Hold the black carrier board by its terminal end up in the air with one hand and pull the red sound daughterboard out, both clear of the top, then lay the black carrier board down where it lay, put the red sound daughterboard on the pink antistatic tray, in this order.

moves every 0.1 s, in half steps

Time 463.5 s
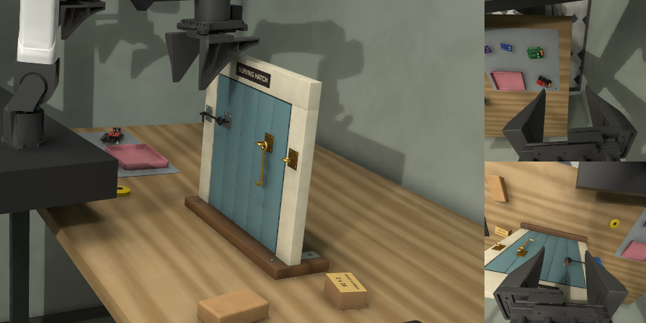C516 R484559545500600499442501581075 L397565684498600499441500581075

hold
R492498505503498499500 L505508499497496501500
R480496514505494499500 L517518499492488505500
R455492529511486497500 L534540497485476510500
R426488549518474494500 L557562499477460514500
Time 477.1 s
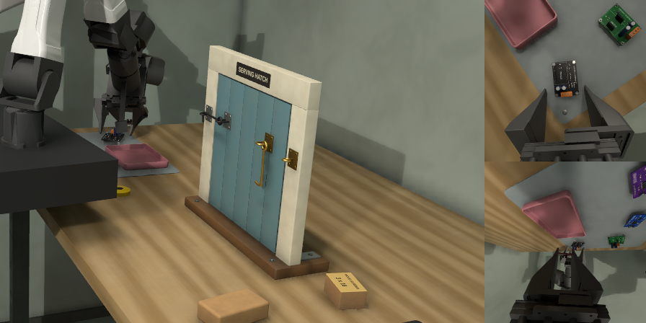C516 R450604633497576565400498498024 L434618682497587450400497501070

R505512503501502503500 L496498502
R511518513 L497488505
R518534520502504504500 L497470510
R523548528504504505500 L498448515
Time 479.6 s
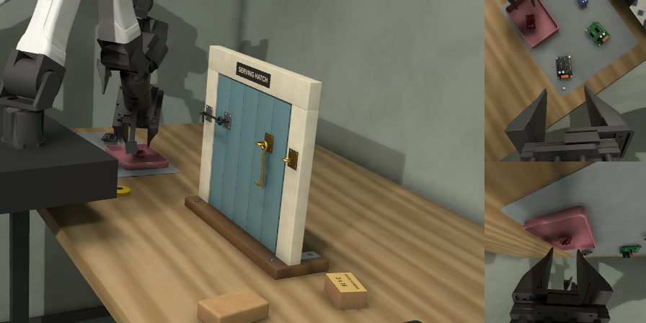C516 R455612636496575566400494501044 L434596691495588452400495501070

R500402458
R499408455
R496424460
R496446467
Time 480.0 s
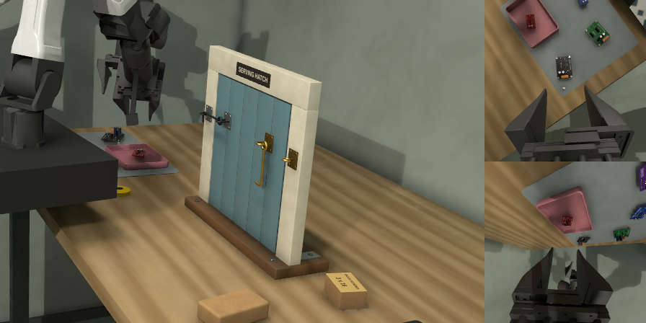C516 R456597630496574567400495501044 L434596691495588452400495501070

R497470477
hold
hold
hold
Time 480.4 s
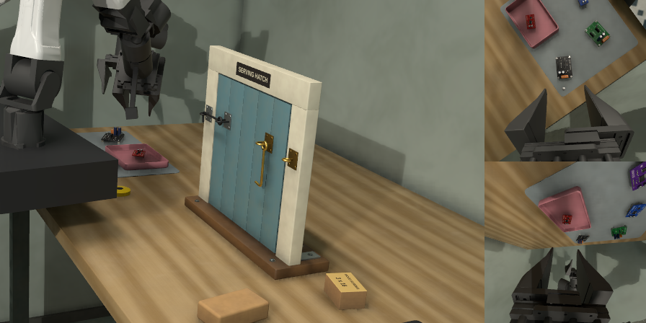C516 R456595629496575566400494501044 L434596691495588452400495501070

hold
hold
hold
hold
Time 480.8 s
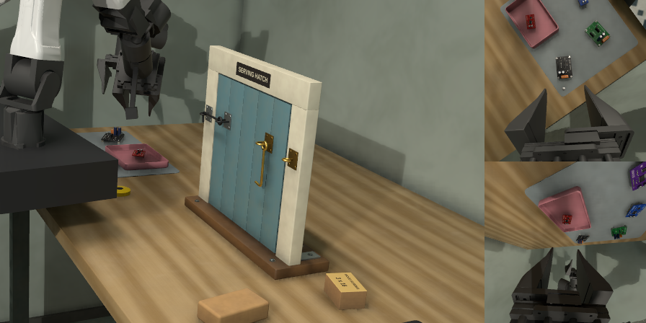C516 R456595629496575566400494501044 L434596691495588452400495501070

hold
hold
hold
hold
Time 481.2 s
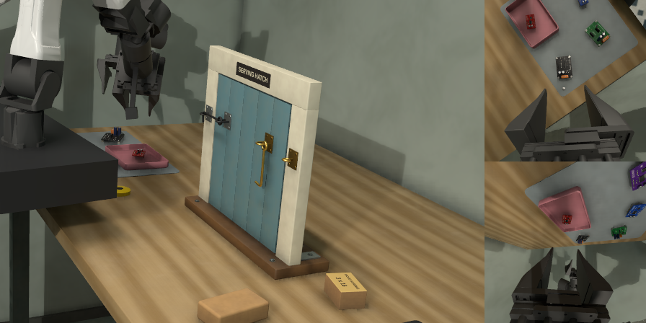C516 R456595629496575566400494501044 L434596691495588452400495501070

done
